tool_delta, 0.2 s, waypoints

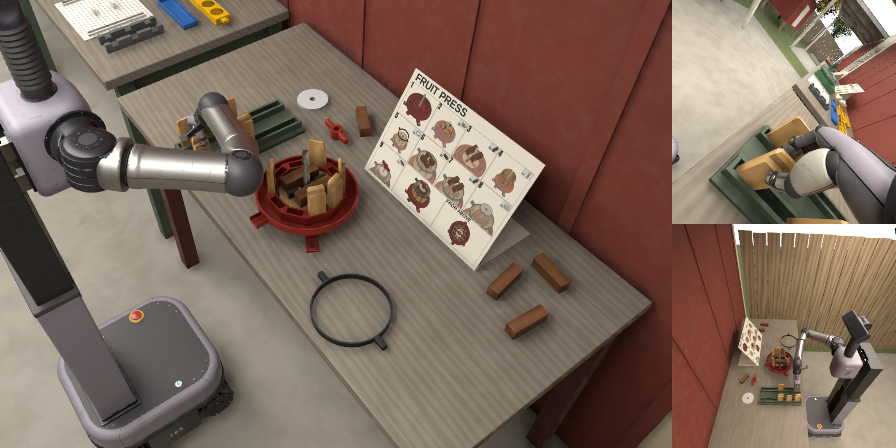R -346 1144 1235, 0 100 0, -58 0 82, 11, tips 12 27 105, 20 50 106, 5 51 105, -8 34 51. Base. Camera 1245, 0 77 64, 100 0 0

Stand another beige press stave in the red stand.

R501498476500500499489t502518494i498489496m500493497r500501497 B500500500
